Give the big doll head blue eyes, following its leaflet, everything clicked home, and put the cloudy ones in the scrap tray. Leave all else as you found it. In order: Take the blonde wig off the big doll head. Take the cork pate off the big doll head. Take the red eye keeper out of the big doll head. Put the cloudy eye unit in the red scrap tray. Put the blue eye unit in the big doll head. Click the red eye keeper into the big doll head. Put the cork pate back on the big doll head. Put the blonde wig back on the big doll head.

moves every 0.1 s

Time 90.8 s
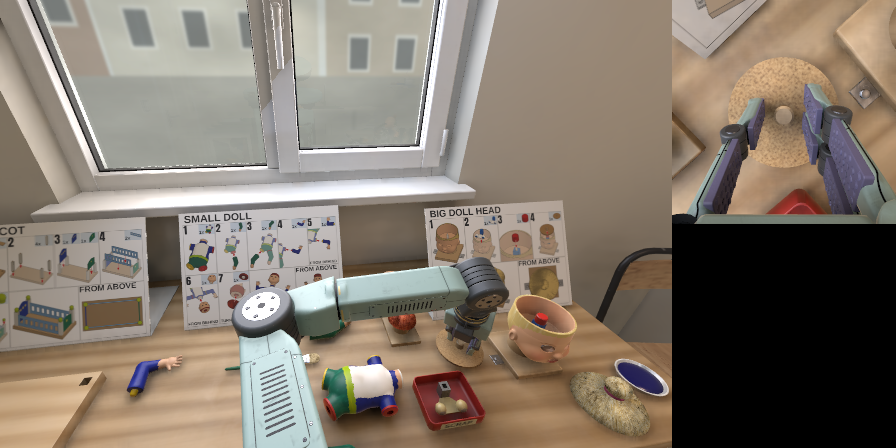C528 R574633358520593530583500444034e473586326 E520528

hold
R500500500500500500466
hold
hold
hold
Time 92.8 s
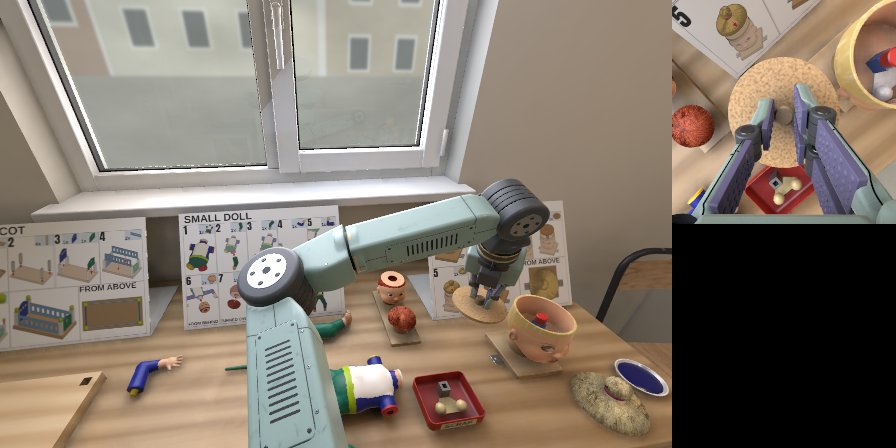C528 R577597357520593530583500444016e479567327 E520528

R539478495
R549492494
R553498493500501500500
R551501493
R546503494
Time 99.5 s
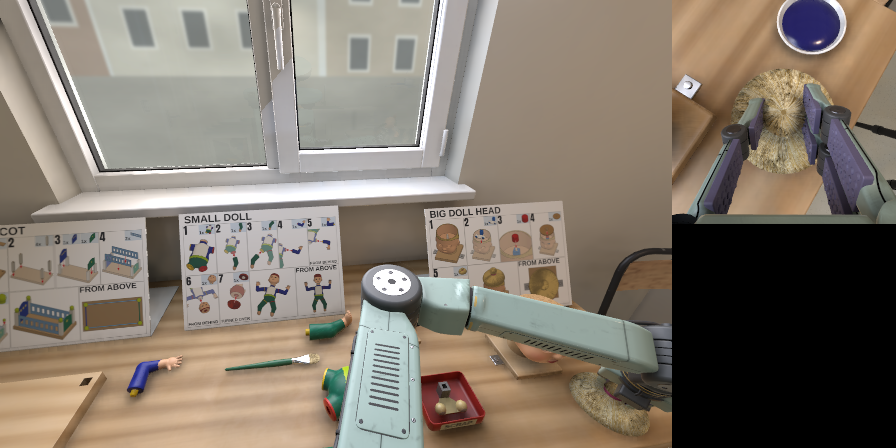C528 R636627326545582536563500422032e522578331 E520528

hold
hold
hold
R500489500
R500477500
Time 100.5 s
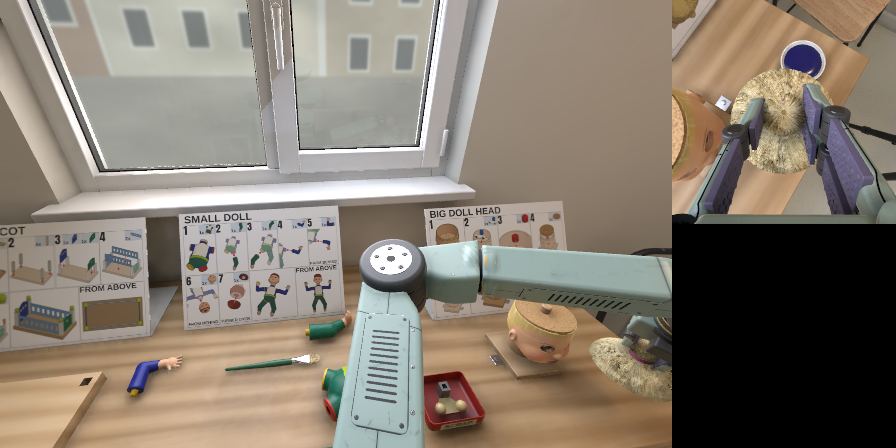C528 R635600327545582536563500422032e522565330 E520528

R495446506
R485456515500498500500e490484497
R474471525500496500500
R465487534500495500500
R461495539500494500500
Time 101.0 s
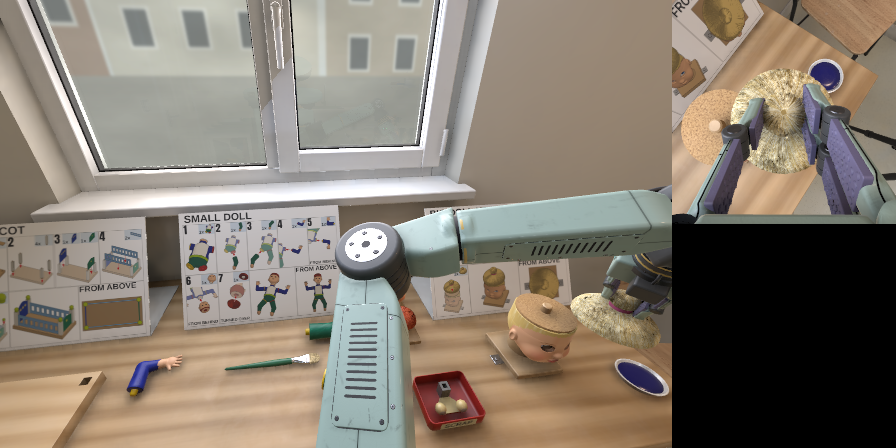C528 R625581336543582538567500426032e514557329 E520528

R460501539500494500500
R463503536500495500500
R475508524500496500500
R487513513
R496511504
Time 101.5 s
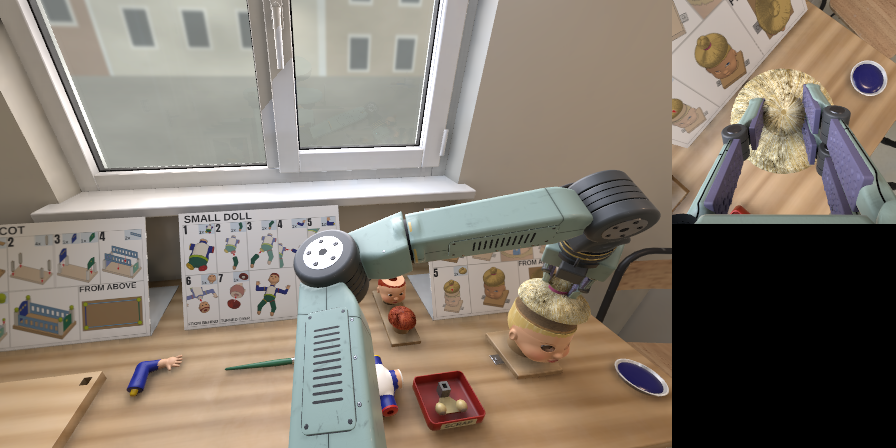C528 R609584352540582541572500431032e499561330 E520528

hold
hold
hold
R500507501
R500514501
R500517500
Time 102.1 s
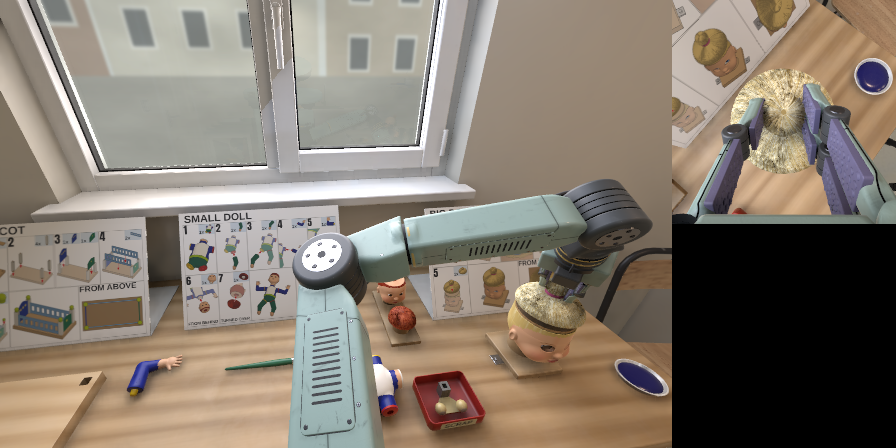C528 R609588352540582542572500431032e498563330 E520528

R500516499
R500514500
R500511500
R500510500
hold
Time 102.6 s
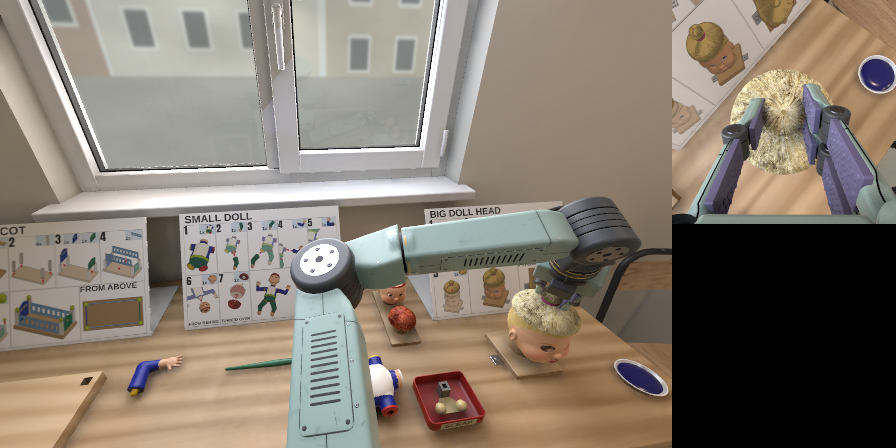C528 R609592352541581542572500431032e497566331 E520528

R500507500
R500503500
R500501500
R500500500
hold
hold
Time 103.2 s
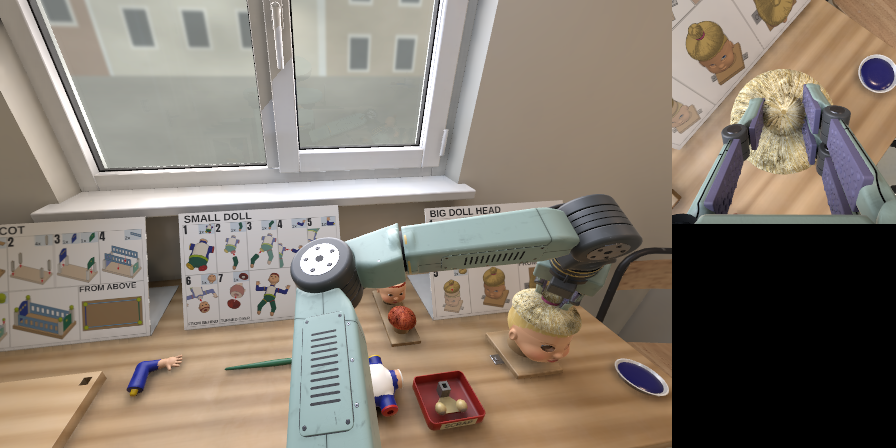C528 R609591352540581542572500431032e497565331 E520528

R500500500500500501520
hold
hold
hold
hold
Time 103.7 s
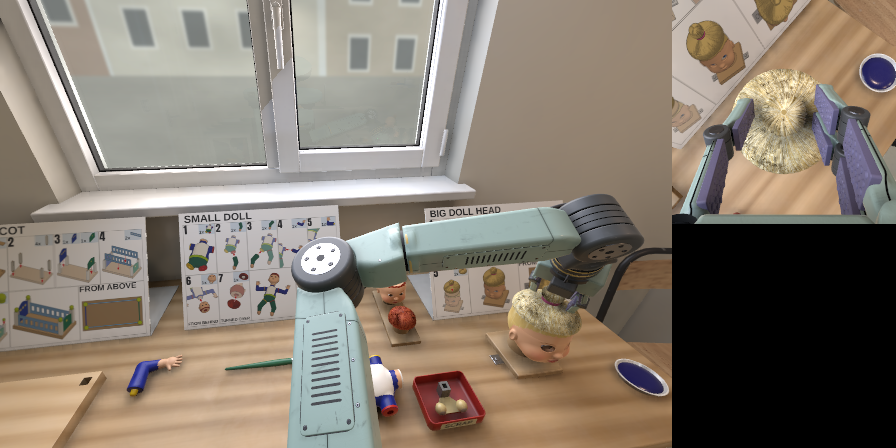C528 R609591352540582542572500431052e498565330 E520528

hold
R500495500
R500486500
R498475497500500500503
R493465492e500486497
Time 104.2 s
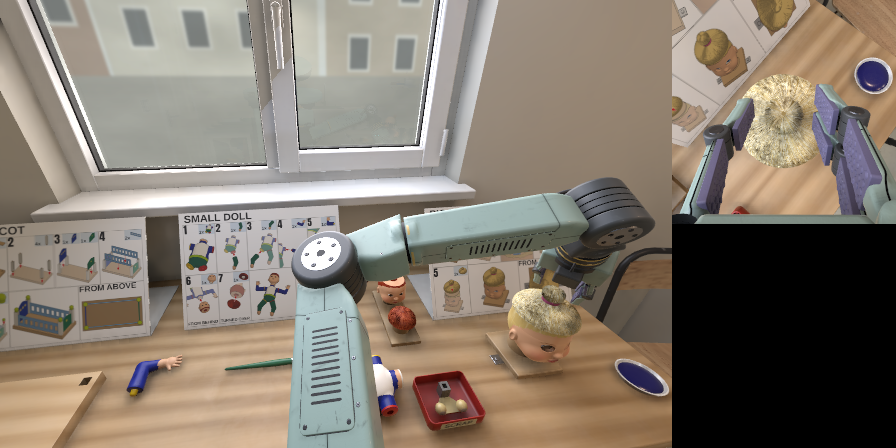C528 R609584351540582542572500431054e498562330 E520528

R484464483500500500511
R474473473
R469481468500500500513
R468485466
R474490472499500500508
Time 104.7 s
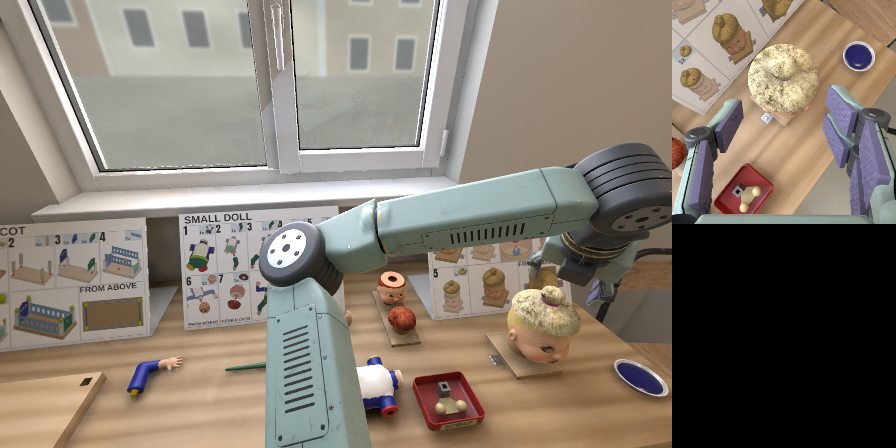C528 R595572336540581542572500431072e489556327 E520528

R481494480
R488497488
hold
R500500499500500501500
hold
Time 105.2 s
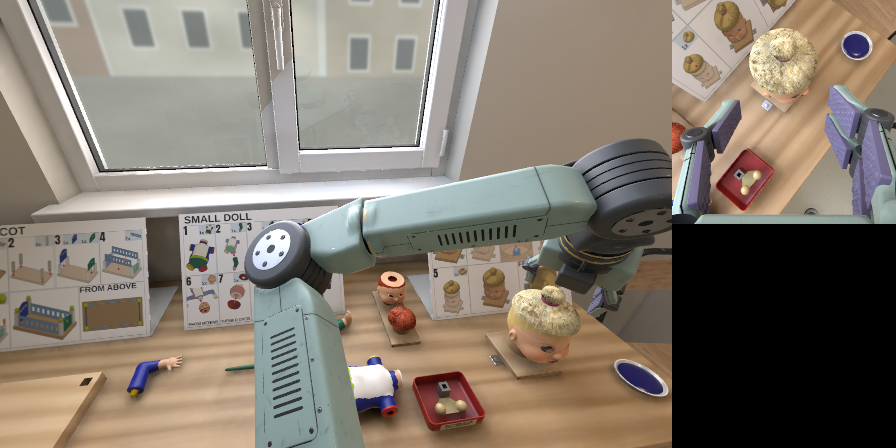C528 R590571332540582542572500431075e484555325 E520528

R500500500
hold
hold
hold
hold
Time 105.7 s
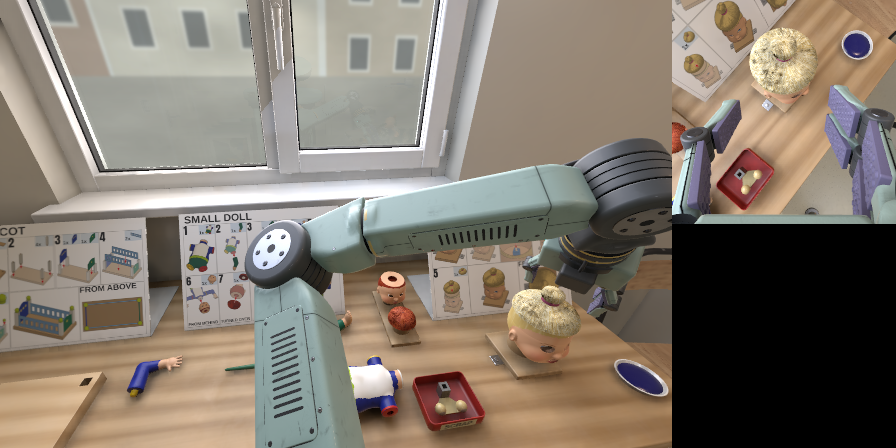C528 R590571332540582542572500431075e485555325 E520528

hold
hold
hold
hold
hold
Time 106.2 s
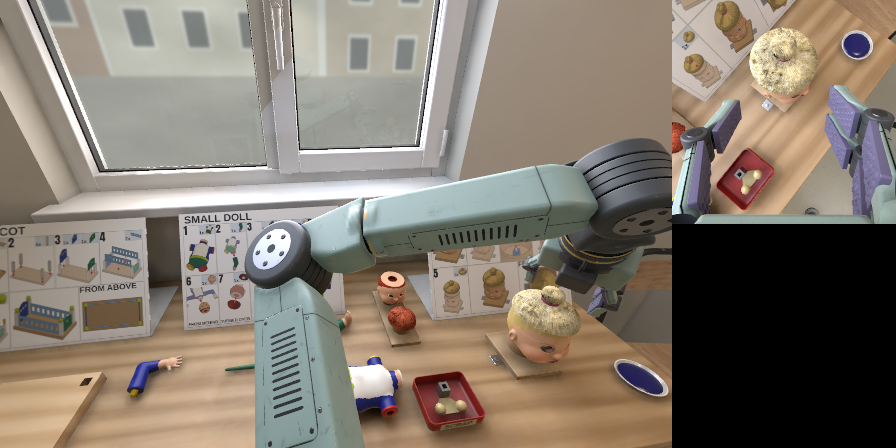C528 R590571332540582542572500431075e485555325 E520528

done
